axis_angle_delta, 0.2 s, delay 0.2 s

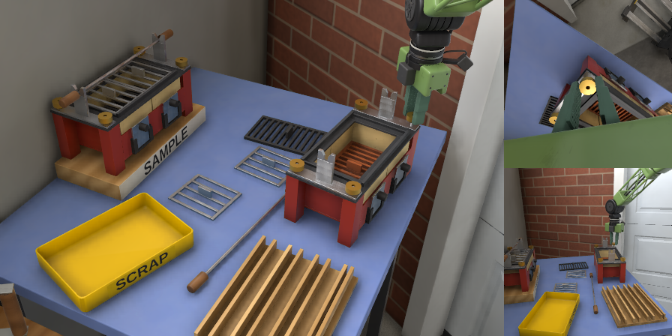R 923 -263 132, 0 0 -100, -100 5 0, 24. Base. Camera 65 416 797, 74 -29 -60, -35 -94 1

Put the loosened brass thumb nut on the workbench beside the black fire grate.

position: 0.0 0.0 0.0; rotation: 0.00 0.00 1.00 37.6; gripper: 0.0
base: 0.0 0.0 0.0
